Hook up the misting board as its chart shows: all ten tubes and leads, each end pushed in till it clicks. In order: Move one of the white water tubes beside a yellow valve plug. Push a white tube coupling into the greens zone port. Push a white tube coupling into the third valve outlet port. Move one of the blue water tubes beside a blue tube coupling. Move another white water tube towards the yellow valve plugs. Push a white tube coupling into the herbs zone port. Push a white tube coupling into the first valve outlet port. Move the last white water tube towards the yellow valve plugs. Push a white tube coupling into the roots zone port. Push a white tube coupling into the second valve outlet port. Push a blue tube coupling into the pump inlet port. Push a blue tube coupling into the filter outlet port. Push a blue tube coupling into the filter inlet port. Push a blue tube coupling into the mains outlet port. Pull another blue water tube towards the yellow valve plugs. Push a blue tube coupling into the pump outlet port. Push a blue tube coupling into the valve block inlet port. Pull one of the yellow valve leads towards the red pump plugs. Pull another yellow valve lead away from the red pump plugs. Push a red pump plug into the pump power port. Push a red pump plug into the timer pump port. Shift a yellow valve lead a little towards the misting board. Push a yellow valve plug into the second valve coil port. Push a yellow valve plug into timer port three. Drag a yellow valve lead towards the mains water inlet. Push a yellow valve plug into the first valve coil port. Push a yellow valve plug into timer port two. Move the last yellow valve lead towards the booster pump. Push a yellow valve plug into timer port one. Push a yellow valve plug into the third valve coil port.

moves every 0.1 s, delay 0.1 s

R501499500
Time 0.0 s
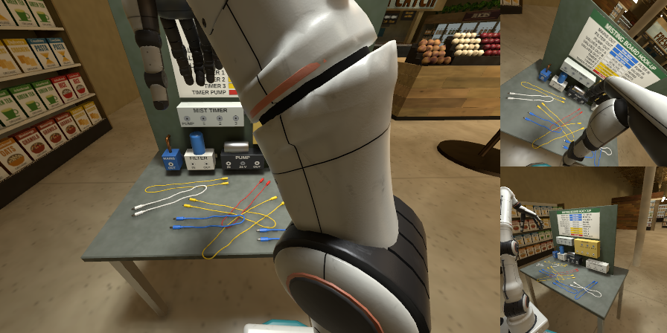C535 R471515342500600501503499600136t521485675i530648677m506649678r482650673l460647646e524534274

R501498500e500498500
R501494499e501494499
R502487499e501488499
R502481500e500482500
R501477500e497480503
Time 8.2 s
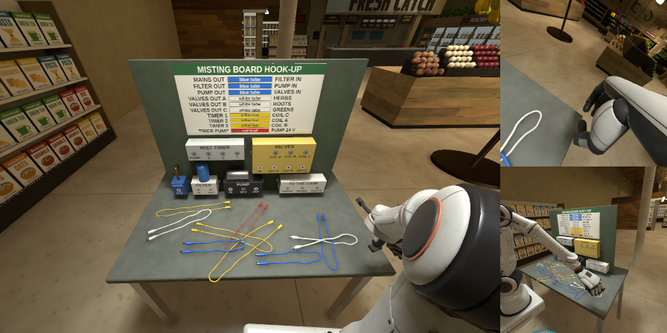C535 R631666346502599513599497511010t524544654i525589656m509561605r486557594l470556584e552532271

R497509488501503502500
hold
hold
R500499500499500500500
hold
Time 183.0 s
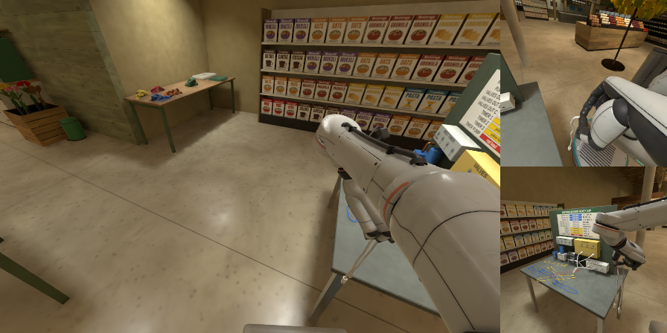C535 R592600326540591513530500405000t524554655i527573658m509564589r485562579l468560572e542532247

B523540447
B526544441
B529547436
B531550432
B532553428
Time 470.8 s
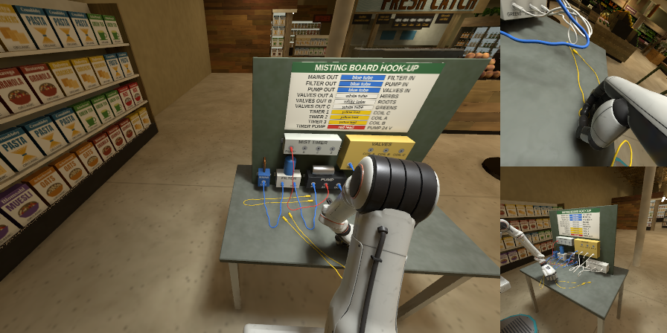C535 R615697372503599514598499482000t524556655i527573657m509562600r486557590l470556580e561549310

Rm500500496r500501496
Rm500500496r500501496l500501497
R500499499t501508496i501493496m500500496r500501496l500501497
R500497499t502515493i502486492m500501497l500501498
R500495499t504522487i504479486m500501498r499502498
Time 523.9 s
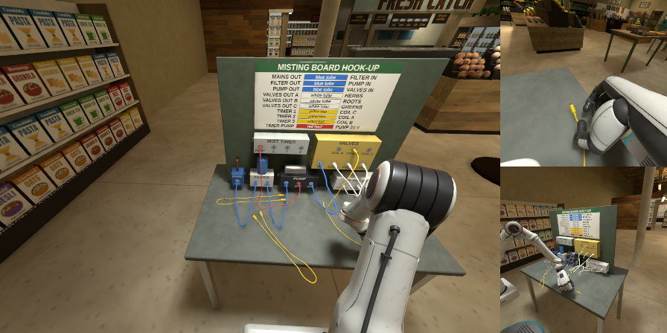C535 R649688365536588531565500424014t524542655i525592657m509562605r486557593l470555585e571553311

R518504503500515500500t500499500
R517505502500516500500
R517506502501516500500
R516508503501514500500
R510510501500509500500
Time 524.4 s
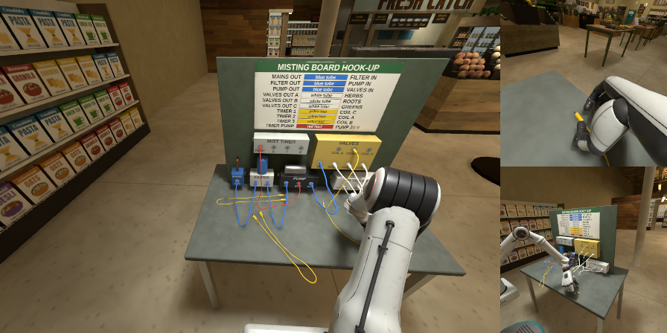C535 R659691366543588520540501408016t524541655i524593657m509562605r486557593l470555585e577564319

R503512499
R500510499
R499507499
R499503499
hold
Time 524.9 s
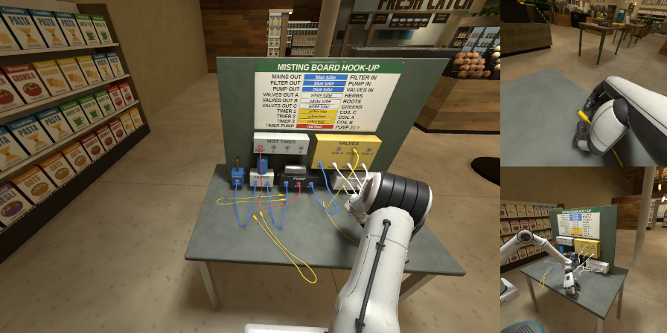C535 R660696366543588518537501407016t524541655i524593657m509562605r486557593l470555585e579568322

hold
Rt500503500i500497500
Rt500506500i501495500
Rt500505500i501495500
Ri501495500
Ri500495500
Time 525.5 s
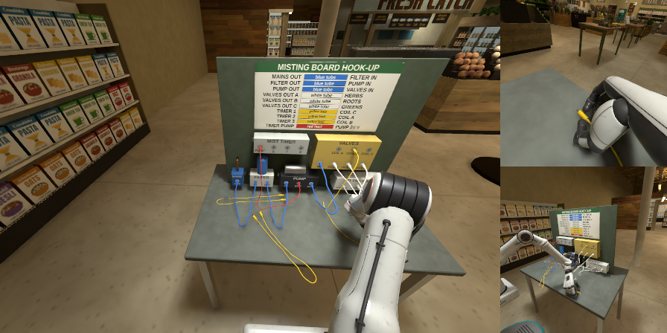C535 R660696366543588518538501407007t524546655i525588657m509562605r486557593l470555585e579568322

Rt500502500i500495500
Rt500503500i500495500
Rt500504500i501495500
Rt500504500i501495500
R500500499t500500499i500499499
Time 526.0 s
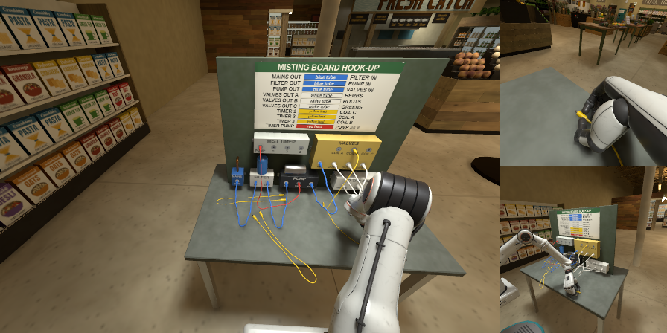C535 R660696366543588518538501407000t524550655i526581657m509562605r486557593l470555585e579568322

Rt500501498i500498498m500500497r499500497l500501497
R500501499m500499495r500500496l501500496
Rt501503499i501497499m500500495r500500496l501501496
R499500499m500500495r500500496l501501496
Ri500497499m500500496r500500496
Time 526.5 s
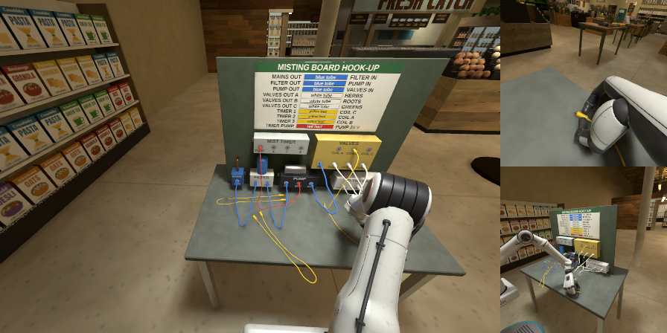C535 R660697366543588518538501407000t525550653i526580656m509562599r486557588l470557580e579568322

Rt500503500m500500496r500501496l500501497
Ri500497499m500500496r500501496l500501497
Rt500504499m500500496r499501496l500501497
R500501499i501496499m500501496r499501497l500501497
Rm500501497r499501497l500501497
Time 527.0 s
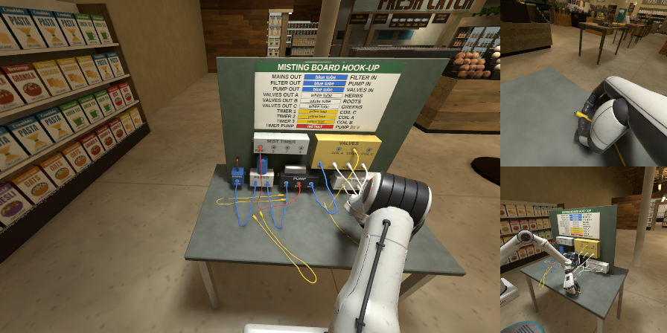C535 R660697366543588518538501407000t525550654i526579656m509562592r486558582l469558575e579568322

hold
Ri500496498m500501498r500502498
R500499499
Rt501510496i502491495m500500502r500501501l501500501
R499498500t502518492i503484491r500500502l501499502
R499494500t503522489i504479487m500500501r500501501l500500501
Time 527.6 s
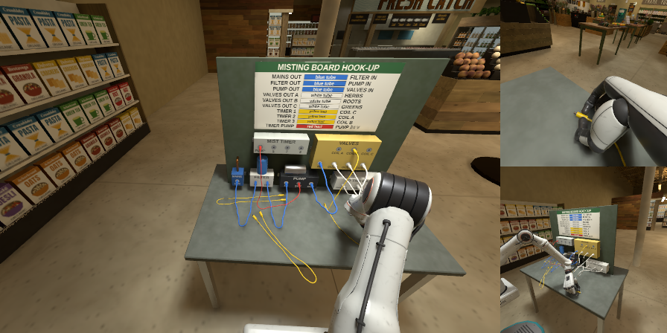C535 R660697366543588518538501407000t524552653i526578656m509563591r486560581l469559573e579568322

R499488499m500501499r500501499l500500499
R493478497500498500500t505522489i505478487m500501498
R483467495500494499500r499501498
R474463495500492499500l500501499
R470468497500492500500
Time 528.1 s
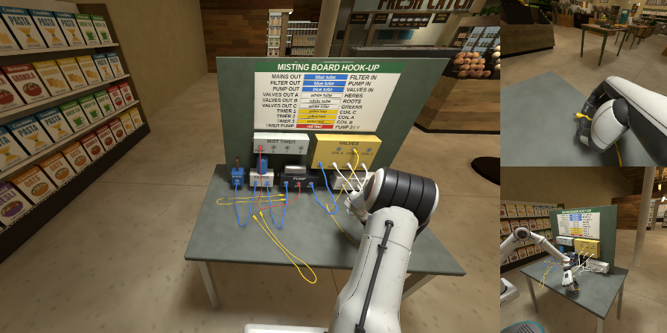C535 R655686365543588521543501410000t523552654i526578657m510564590r486561580l469559573e572557314

R470472498499493500500
R469473499499493500500
R469473499500493500500
R469473499500493501500
R471473500500493501500
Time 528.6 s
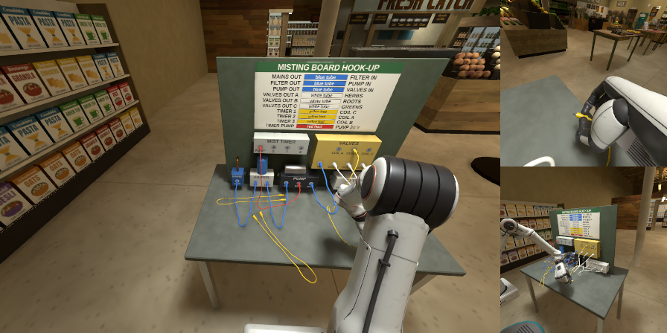C535 R638670364540588527556500417000t523552654i526578657m510564590r485561579l468560572e561544303

R473471503500492500500
R474470504499492500500
R474469505499493501500
R473469505500493501500
R474469505500492500500
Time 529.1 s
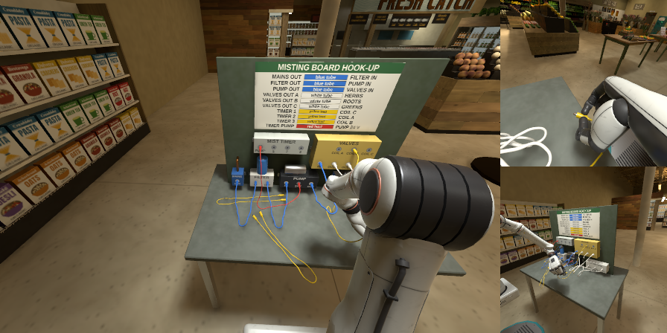C535 R623654366535588532567500426000t523552654i526578657m510564590r485561579l468560572e551536289

R474467508500491500500
R474463514500490501500
R473460517500489501500
R473460519500488501500
R472464525500489501500
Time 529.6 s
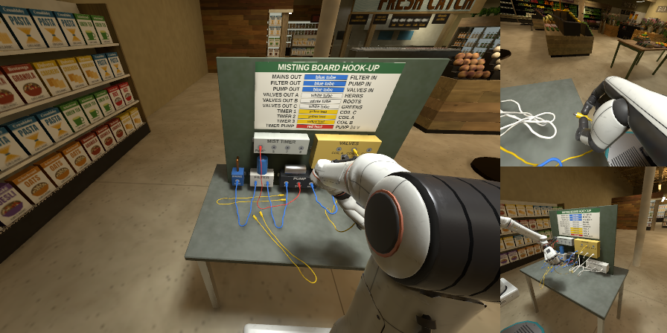C535 R608635373529588537579500439000t523552654i526578657m510564590r485561579l468560572e546532275

R470471533499490501500
R468479541498489501500
R468485545497487501500
R469488548497486501500
R471490549498486502500
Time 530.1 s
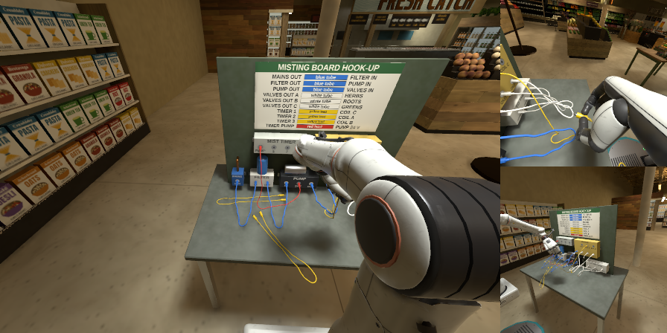C535 R590622393520590538590498457000t523552654i526578657m510564589r485561579l468560572e544534282

R472492549498486502500
R472492550498486502500
R473493551498486502500
R475493552498486502500
R480495550499487501500
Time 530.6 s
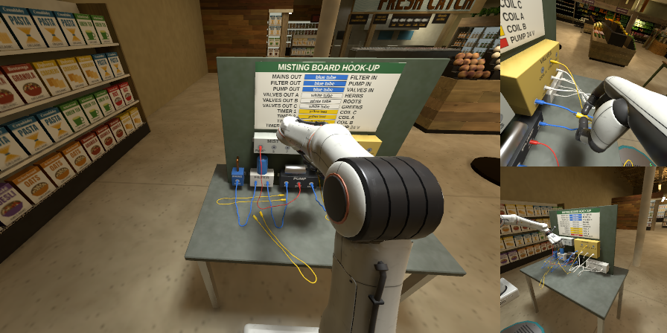C535 R574618419508593536598499481000t523552654i526578657m510564589r485561579l468560572e541541300

R484496545500489501500
R490497537500492501500t506522488
R495497529501495501500
R499499518
R501499507
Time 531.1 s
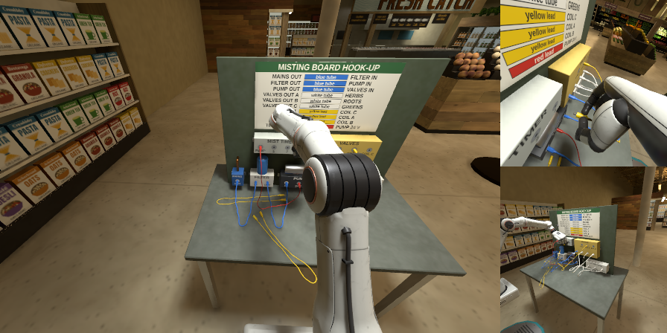C535 R567617439502594534600499496000t524552654i526577657m510564589r485561579l468560572e540549312

hold
hold
hold
hold
hold
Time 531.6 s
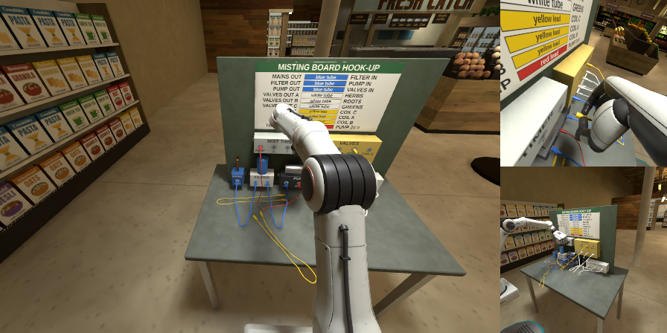C535 R567617441502594535600500496000t524552654i526577657m510564589r485561579l468560572e540549312

R502499499
hold
hold
hold
R500498509502499500500
